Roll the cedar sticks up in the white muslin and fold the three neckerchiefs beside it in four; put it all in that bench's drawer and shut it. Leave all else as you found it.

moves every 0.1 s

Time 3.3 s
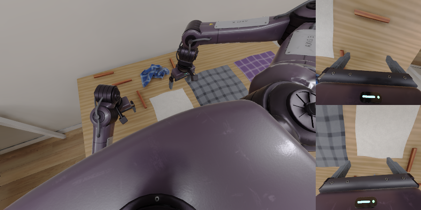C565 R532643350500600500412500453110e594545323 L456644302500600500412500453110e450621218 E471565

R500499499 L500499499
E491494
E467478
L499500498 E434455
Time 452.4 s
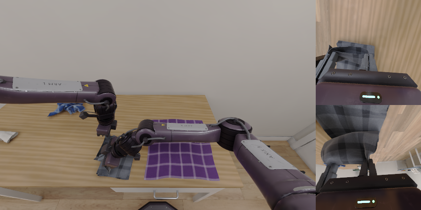C545 R435637302426567501499500400004e562585300 L436638329478597495501506600003e402532292 E500545

R474478495500499494500 L475478497500500509500e501487496
R474479495500500494500 L475478498500501509500e504483496
R474480495500500494500 L475479498501501510500e507480496
R477482495499500495500 L478482497501500510500e512480499
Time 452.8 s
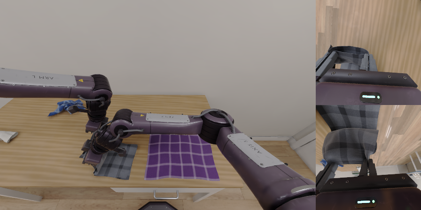C545 R422628300433574501499501400004e546578303 L423628328463593495500505600003e403525290 E500545

R482488495499500497500 L483487498500500510500e514487503
R492501496500499501500 L494500499500501510500e519497511
R502514496500499504500 L505513499501501510500e529503519
R510519497499500506500 L513518500501501510500e537506523
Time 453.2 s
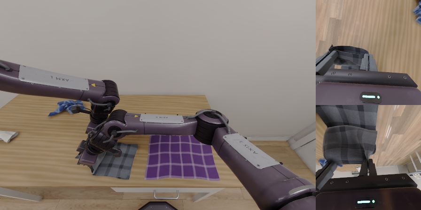C545 R420630300432573501499501400004e542577302 L421630328449586495500506600003e412522294 E500545

R514519497499500506500 L517519500501500509500e537512522
R516520497500499506500 L519519500501500507500e533516519
R517520496500499506500 L519519499500501506500
R517519496499499506500 L520519499500501505500e534518515
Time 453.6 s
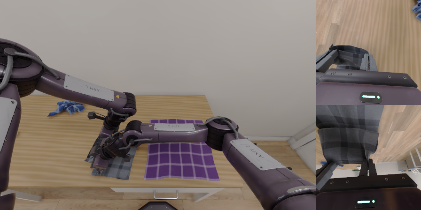C545 R425637300427568501499501400004e552585300 L427638327441581495500506600003e426528302 E500545

R518519497499499506500 L521518500501501505500e540515512
R519519497500499506500 L522518500501500505500e540517510
R519519496500499506500 L522518500501500506500
R518519497500500506500 L521518500501501506500
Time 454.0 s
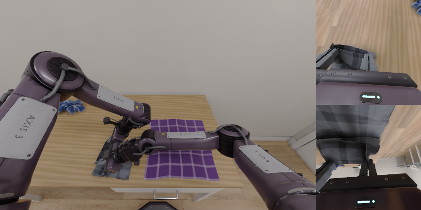C545 R434647300421561501499501400004e562591297 L437647327433574495500506600003e442536306 E500545

R517519496499500505500 L519518500501501505500
R514516496499499504500 L516514500501501504500
R511512496500499503500e511503496 L512510500501500503500
R506506496500499502500 L506505500
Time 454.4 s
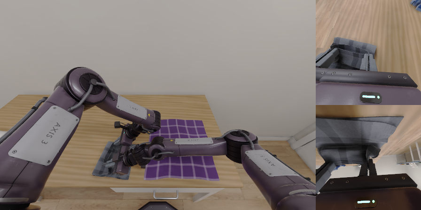C545 R439653300417556501499501400004e569594294 L443653327429571496500506600003e453545307 E500545

L502501500
hold
hold
hold
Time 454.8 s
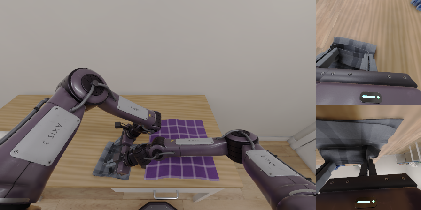C545 R440653300417556501499501400004e570594294 L443653327429571496500506600003e454546307 E500545

R502500496 L502498501500501501500
R504499496499499501500 L504498501500501502500
R505498495499499502500 L505497501501500502500
R504498494 L504497501501500502510
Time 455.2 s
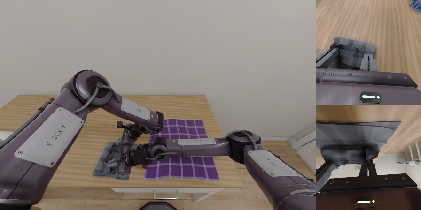C545 R441652300416555501499500400004e572594293 L444653328427569496500506600003e456547307 E500545

L503498501
L502498503501501500523
R500501495 L501498504
L501499502
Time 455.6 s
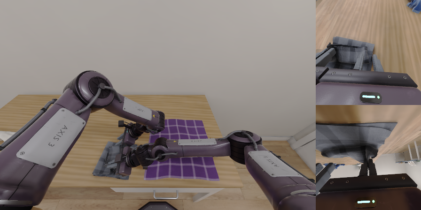C545 R441652299416555500500500400004e572594293 L445652329427568497500505600026e457547307 E500545

hold
L501499499
L504496500500500499500
L507492503500500498503
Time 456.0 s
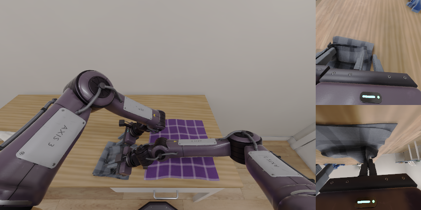C545 R441652299416555500500500400004e572594293 L446652329427569497501505600026e458547307 E500545

R500499499 L511489505499499497500
L514487506499499495504
L514486507500500494500e502482497
L511486509500500493500e503479496
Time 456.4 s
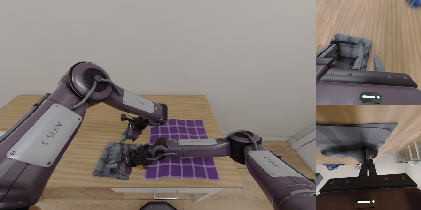C545 R441652299416555500500500400004e572594293 L452646333433574496501506600030e458541306 E500545

L507486510500499491500e493482498
L503488509500499490500
L501489510500499490500
L501490510500499490500
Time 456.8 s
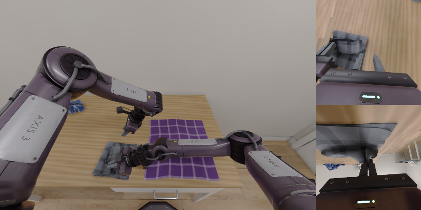C545 R441652299416555500500500400004e572594293 L454641337443582494500507600030e452533305 E500545

L501490510500500490500
L501489509500500491500
L501491507500499492500
L501494504500499494500
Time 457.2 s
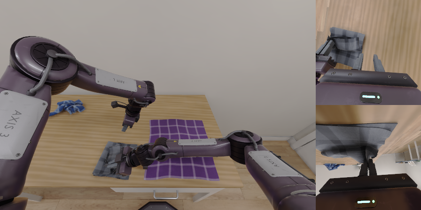C545 R441652299416555500500500400004e572594293 L454637342455589494500507600030e443529304 E500545

L501497502
hold
hold
hold
hold
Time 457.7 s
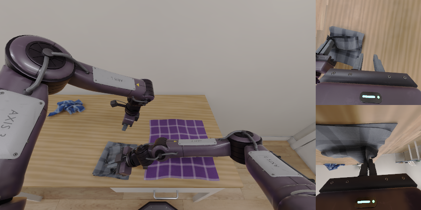C545 R441652299416555500500500400004e572594293 L455636343458590494500507600030e442528304 E500545

hold
R499500499
hold
hold
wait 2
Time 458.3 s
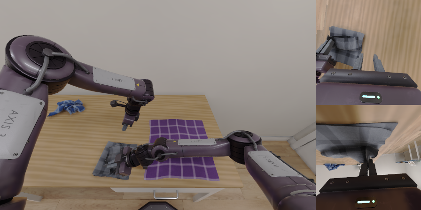C545 R441652299416555500500500400004e572594293 L455636343458590494500507600030e442528304 E500545

L498499498500502498500
R500499499 L496499498500504496500
L492500498499506493500e476499498
R500498499 L488501497498509490500e465501496
